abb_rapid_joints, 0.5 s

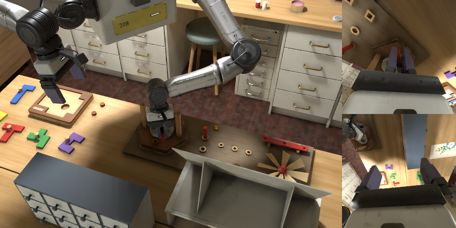R joints -7 122 16 127 -61 65 -2, 389 -343 525, 18 12 -98, 66 -75 3, 94. L joints 62 8 -105 108 -137 82 88, 345 -73 138, 23 -8 -97, -34 -94 0, 13. Torso joints 731. Base. Camera 1169 -419 1149, -63 30 -72, 47 88 -5
T_ROB_R: MoveAbsJ [-6.7,122.2,15.8,126.6,-61.0,65.0,-1.8], vmax, fine, tool0;
T_ROB_R: g_MoveTo 94.0;
T_ROB_L: MoveAbsJ [62.0,8.0,-104.8,107.9,-136.6,81.9,87.8], vmax, fine, tool0;
T_ROB_L: g_MoveTo 13.2;
Set_torso [731.0];
Set_base [0.0,0.0,0.0];

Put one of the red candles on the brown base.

T_ROB_R: MoveAbsJ [-6.6,122.1,15.8,126.6,-61.0,64.9,-1.8], vmax, fine, tool0;
T_ROB_L: MoveAbsJ [59.6,4.5,-105.7,109.7,-138.7,85.7,92.2], vmax, fine, tool0;
T_ROB_L: g_MoveTo 9.5;
